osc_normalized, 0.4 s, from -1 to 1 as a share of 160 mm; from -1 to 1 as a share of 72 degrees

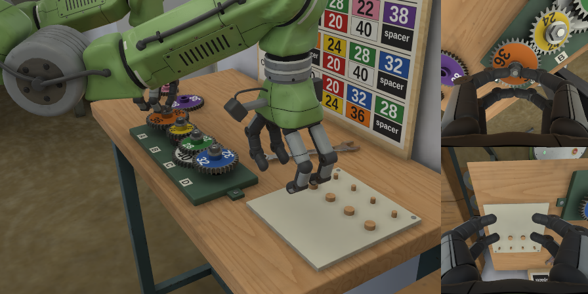R 432 -388 106, 0 0 -100, 0 100 0, 55, tips 19 -35 135, 18 35 135, -18 35 135, -18 -35 135. L 404 53 61, 0 0 -100, -73 -69 0, 14, tips 18 16 131, 18 -14 131, -18 -6 128, -18 7 128. Base. Camera 92 -864 466, 39 79 -47, 88 -47 -7

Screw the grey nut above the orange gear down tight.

[0.000, 0.000, 0.000, 0.000, 0.000, 0.000, 0.13, 0.000, 0.000, 0.000, 0.000, 0.000, 0.000, 0.000, 0.000, 0.000, 0.000, 0.000, 0.000, -0.029, -0.065, 0.002, -0.005, -0.003, 0.529, 0.66, 0.000, 0.029, -0.001, 0.000, -0.035, -0.001, 0.000, -0.044, 0.006, 0.000, 0.044, 0.005, 0.000, 0.000, 0.000]
